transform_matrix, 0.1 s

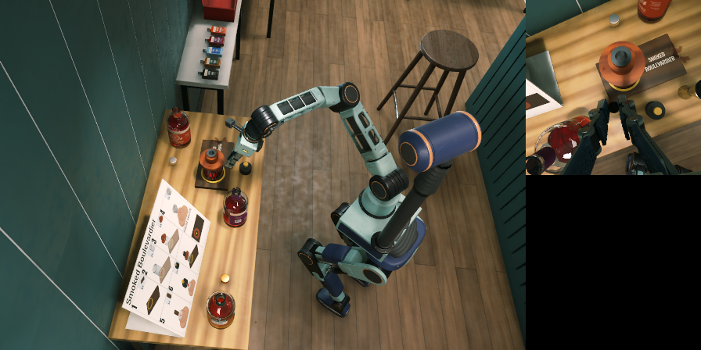R 501 346 1036, 32 18 -93, 49 -87 0, 17. Base. Camera -99 1011 2330, 31 -45 -84, -75 -65 7
matrix: 0.811 0.492 0.317 0.501 0.459 -0.871 0.178 0.346 0.363 0.001 -0.932 1.036; gripper: 0.017
base: 0.000 0.000 0.000

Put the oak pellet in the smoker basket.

matrix: 0.834 0.438 0.334 0.522 0.410 -0.899 0.155 0.347 0.369 0.008 -0.930 1.065; gripper: 0.000
